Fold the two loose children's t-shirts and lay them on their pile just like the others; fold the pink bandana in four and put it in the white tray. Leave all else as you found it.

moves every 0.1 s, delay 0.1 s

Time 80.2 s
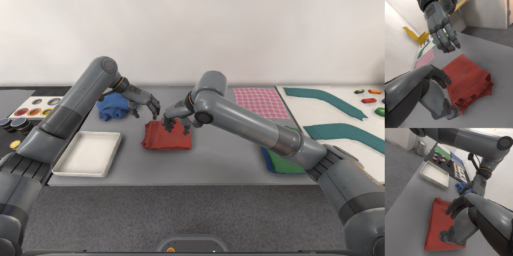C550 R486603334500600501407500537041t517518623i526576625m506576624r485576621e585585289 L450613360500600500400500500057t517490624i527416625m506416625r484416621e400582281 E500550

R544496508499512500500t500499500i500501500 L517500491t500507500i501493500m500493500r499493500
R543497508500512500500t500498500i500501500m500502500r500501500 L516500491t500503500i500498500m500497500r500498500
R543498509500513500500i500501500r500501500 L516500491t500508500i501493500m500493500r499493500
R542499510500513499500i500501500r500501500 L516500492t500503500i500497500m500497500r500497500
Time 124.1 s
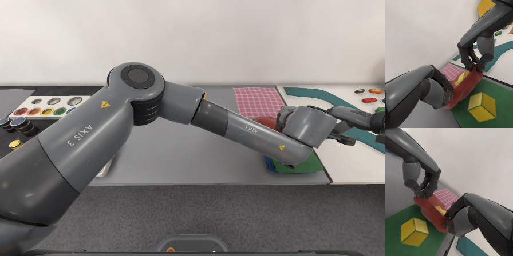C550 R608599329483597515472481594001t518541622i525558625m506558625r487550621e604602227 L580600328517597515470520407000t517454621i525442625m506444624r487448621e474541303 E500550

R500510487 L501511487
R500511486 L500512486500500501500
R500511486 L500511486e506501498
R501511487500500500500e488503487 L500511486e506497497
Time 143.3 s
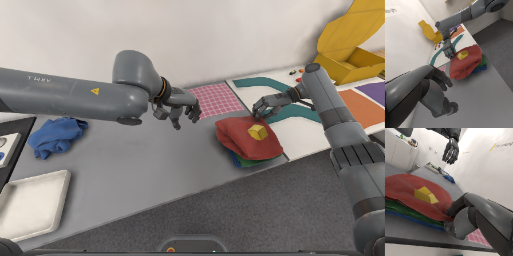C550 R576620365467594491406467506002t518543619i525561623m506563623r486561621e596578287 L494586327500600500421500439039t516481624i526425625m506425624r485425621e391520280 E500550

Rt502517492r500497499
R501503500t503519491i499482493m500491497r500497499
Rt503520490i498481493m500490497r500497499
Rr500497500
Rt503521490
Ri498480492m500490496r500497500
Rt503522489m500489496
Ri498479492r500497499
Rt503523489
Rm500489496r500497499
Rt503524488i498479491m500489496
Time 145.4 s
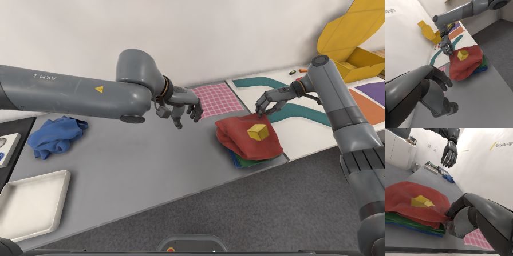C550 R576611363470595490405471508000t518543621i525560625m506559625r487554621e600578283 L495586328500600500420500440039t516481624i526426625m506426624r485425621e393520281 E500550

R501481492501502500500 L504500504500501500500
R502481490503503500500t504526486 L505500504500501500500
R503481488503504500500 L505500505500501500500
R504481486503504500500 L505501505500502500500
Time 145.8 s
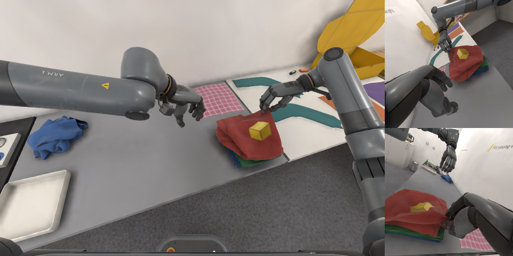C550 R576602359472596494405472511000t518543621i525560625m506559625r487553622e605578277 L497587330500600500419500441038t517480624i526426625m506426624r485426621e394520283 E500550

R504482485503503500500 L505501505
R504483485503503500500 L505501505500501500500
R504484484502504500500 L505501506500501500500
R505485484502504500500e513497479 L506501506500502500500
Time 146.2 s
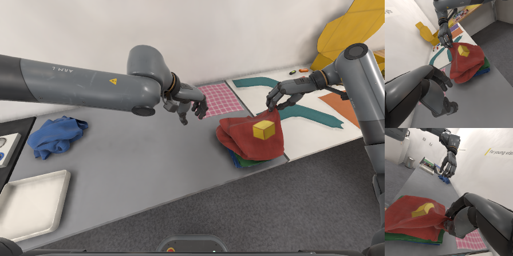C550 R578594353472596500405472515000t518543621i525560625m506559625r487553622e611579269 L499587332500600500418500443038t517480624i526426625m506426624r485426621e397520286 E500550

R505486484503503500500 L506501506
R506488483503503500500 L506501505500501500500
R506489483502504500500 L506501505500501500500
R506489482502504501500 L507501505
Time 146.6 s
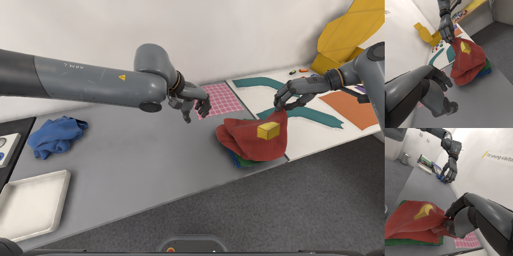C550 R580588346473596506406472519000t518543621i525560625m506559625r487553622e616578259 L502588335500600499417499444037t517480624i526426625m506426624r485426621e399521288 E500550

R507489481502503501500 L507501505501501500500
R509490481502503500500 L506501506501502500500
R509490480502504500500 L507501505
R509491480502504500500 L507500506500501500500
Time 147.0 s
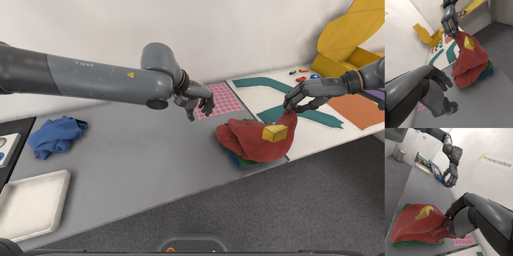C550 R583583338473596510407471523000t518543621i525560625m506559625r487553622e619578250 L505588337500600500416500446037t517480624i526426625m506426624r485426621e402521291 E500550

R509492480502504500500 L508501506500501500500
R510494480502504500500 L508501506500502499500
R510496481502503500500 L509501506
R510498482501503501500 L509501507500501500500
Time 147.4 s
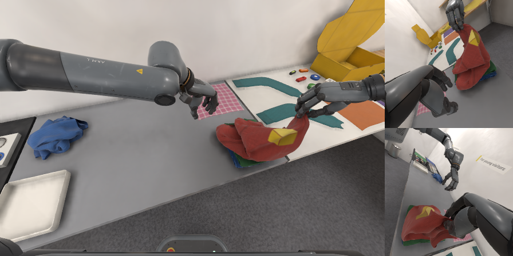C550 R587580329474595516409470528000t518543621i525560625m506559625r487553622e620580239 L508588340500600500414500448037t517480624i526426625m506426624r485426621e405522294 E500550

R511499483500503501500 L510502507500502500500e512498507
R514500484499504501500 L511502508500502500500
R516500485499504501500 L513501508500502500500
R517500486499503500500 L514501508500502500500
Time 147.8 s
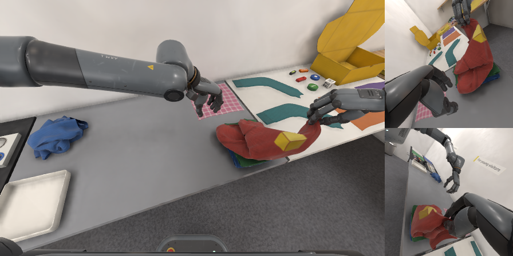C550 R592579322474595518411469532000t517543621i525560625m506559625r487553622e619582231 L513589343500600500413500450037t517480624i526426625m506426624r485426621e410522297 E500550

R516500488499503500500 L513501507501502500500
R513500491 L510502505501502500500
R509500494499501500500 L506501504
R504500498499501500500
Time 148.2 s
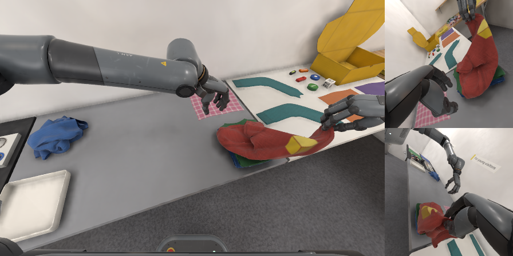C550 R599579317474595518412469536000t517543621i525560625m506559625r487553622e618583226 L518590346500600500412500453037t517480624i526426625m506426624r485426621e415524300 E500550

hold
hold
hold
hold
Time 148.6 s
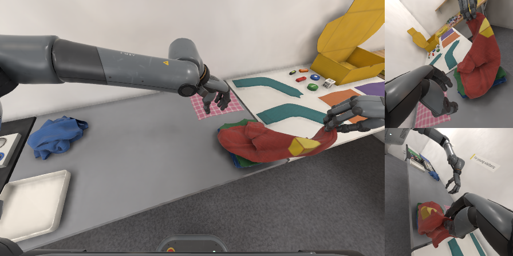C550 R600579316474595518413469537000t517543621i525560625m506559625r487553622e618583226 L519590347500600500412500453037t517480624i526426625m506426624r485426621e416524300 E500550

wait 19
R501499495500501501500
R502499490499503501500
R503500485499504501500
R503500482499505501500m500488495
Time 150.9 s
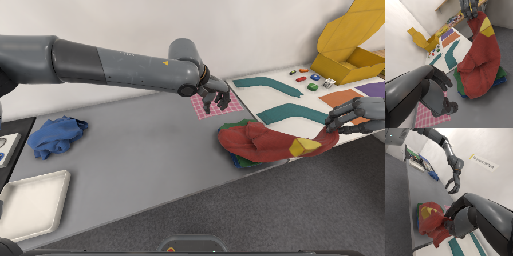C550 R600579314473595518414468539000t517543621i525560625m506559625r487553622e618584224 L519590347500600500412500453037t517480624i526426625m506426624r485426621e416524300 E500550

R503501481499506502500
R504501481498506502500
R504501481498506501500i498477490r500498499
R503501481498506501500t504527486
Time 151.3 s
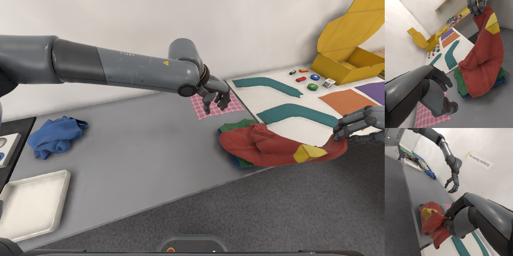C550 R602580306473594519418467547000t517543621i525560625m506558625r487553622e615587216 L519590347500600500412500453037t517480624i526426625m506426624r485426621e416524300 E500550

R502503480498506501500
R502504480498506500500
R501504481499506500500
R501505482499506500500
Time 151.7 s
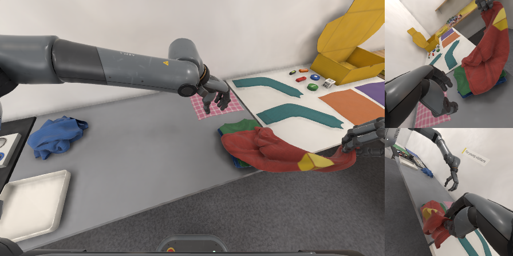C550 R603581298474595519423468555000t517543621i525559625m506558625r487553622e610590208 L519590347500600500412500453037t517480624i526426625m506426624r485426621e416524300 E500550

R501506482498506500500e487503479
R501507482498506501500e487502479
R500506485498505501500
R500504489499503500500
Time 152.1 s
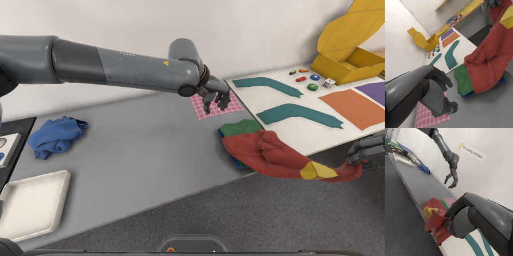C550 R604584290475595520429469563000t517543621i525559625m506559625r487553622e604592199 L519590347500600500412500453037t517480624i526426625m506426624r485426621e416524300 E500550

R500502494i498477490
hold
hold
hold
R500500500500501500500
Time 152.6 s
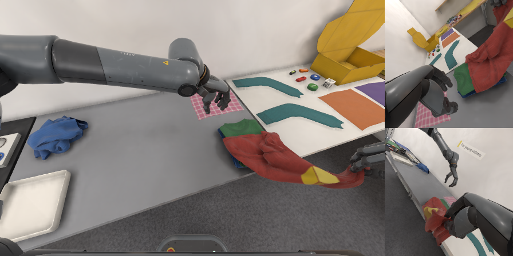C550 R604585287476595519431469565000t517542621i525559625m506558625r487553622e602592196 L519590347500600500412500453037t517480624i526426625m506426624r485426621e416524300 E500550

hold
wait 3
R500499501
R499495503 L498500499
R498490505501500500500 L495499497t500501500m500499500
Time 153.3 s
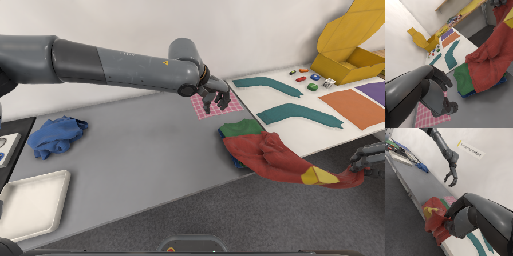C550 R604585287476595520431469566000t517542621i525559625m506558625r487553622e601592196 L519590347500600500412500453037t517480624i526426625m506426624r485426621e416524300 E500550

R496485508502500501500 L490499496
R494480511502501501500 L487499495i500499500r500499500
R492475515503501501500 L484499493
R490471517503501501500 L481498492t500501500m500499500
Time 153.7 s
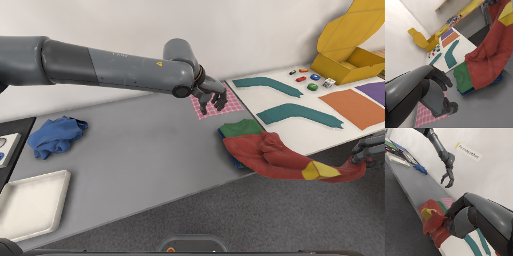C550 R602579291475594522432467565000t517542621i525559625m506558625r487553622e605591199 L515590345500600500412500453039t517481624i526426625m506425624r485426621e412523298 E500550

R489469517504501501500 L480498492i500499500r500499500
R489469517504501501500 L480499492499500500500i500499500
R489469517504501501500 L479499492e484495487
R488470517504501502500 L479499492t500501500i500499500m500499500r500499500
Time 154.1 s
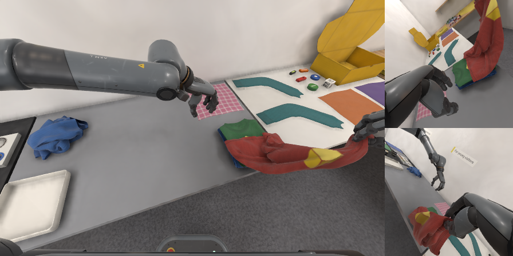C550 R597565298474593527433463564000t517542621i525559625m506559625r487553622e611588207 L507589342500600500412500453040t516482624i526425625m506424625r485424621e405523294 E500550

R487470516504502502500 L479498492
R487470516505502502500 L478499493
R486470515506502502500e511487513 L478499494500501500500
R485470515506503502500i498476490 L478499493t500501500i500499500r500499500
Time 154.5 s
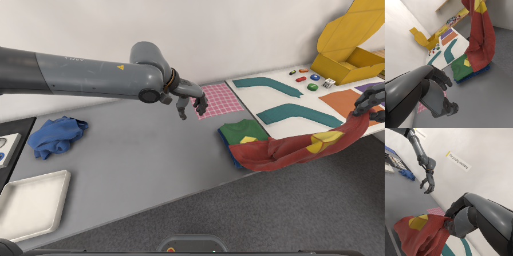C550 R592552306473590533435457563000t517543621i525559625m506559625r487553622e617583215 L497589338500600500412500453042t516482624i526424625m506423625r485424621e397522287 E500550

R483470514506503502500 L478499492
R482470514506503502500m500487494r500498499 L478499493500501501500m500499500
R481470514506503502500t505528486 L478499493
R481471514506503502500r500497499 L478499493499501500500t501501500i500499500r500499500
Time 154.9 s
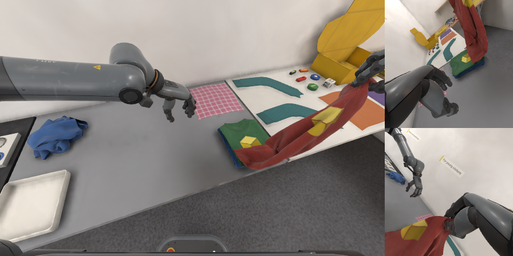C550 R584539312472586542439450562000t517542621i525559626m506558625r487553622e621576221 L488588335500600500411500455043t516483624i526423625m506423625r485423621e390522279 E500550

R480471513506503502500 L477499493e489496481
R480472512506503502500i498476489 L478499493500501500500
R479473512506503503500 L478499493t500501500
R479474511506503503500e505478507 L477500493m500499500
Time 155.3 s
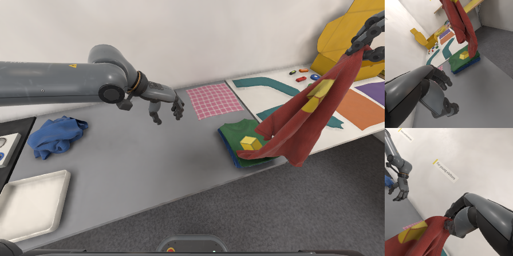C550 R576526318472582550443444560000t517542621i525559626m506558626r487552622e625568226 L478588332501600500410500456044t517484624i526422625m506423625r485422621e385521271 E500550

R478475512505504503500 L477499493500501501500
R477476511504504503500 L478498493t500501500i500499500r500499500
R476477510504505504500t505528485 L478499494499501500500
R475477510504505504500 L477499495499502500500t500501500m500499500r500499500
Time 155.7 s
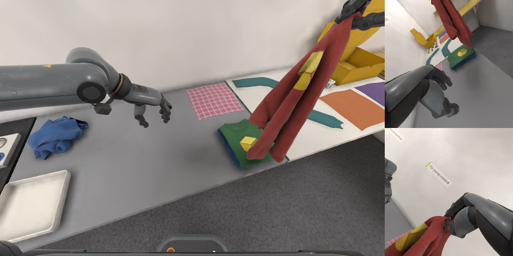C550 R567517323471578556448438559000t516542621i525559626m506559626r487552622e627557230 L469588329500600500410500457045t517484624i526422625m506422625r485422621e380521262 E500550

R474477510504505504500 L476499496
R472478509504505505500 L477499497500501500500t500501500i500499500r500499500
R471478508504505505500 L477499497500501500500
R470478508504505504500 L476499497t500501500
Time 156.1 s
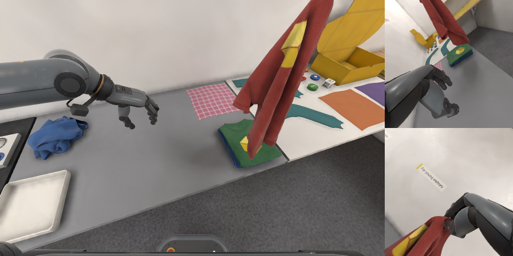C550 R554505328471572563457432559000t516543621i525559626m506559626r487552622e627544232 L458587327500600500409500459047t517485624i526421625m506421625r485421621e378521253 E500550

R469479508504505504500 L476499498500501500500
R469481507503505504500 L476499498t500501500i500499500m500499500r500499500
R472483506503504504500 L479499499500501501500
R477486505503503504500 L483499499
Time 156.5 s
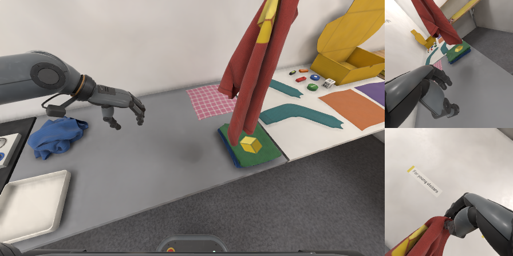C550 R540497332472568568465427559000t516543621i525559626m506559626r487552622e624528235 L448587326501600500408501460048t517486624i526421625m506421625r484420621e376522246 E500550

R484490503502503503500 L488499499499501500500
R489493502502502502500 L492500499
R494497501 L496500499
hold
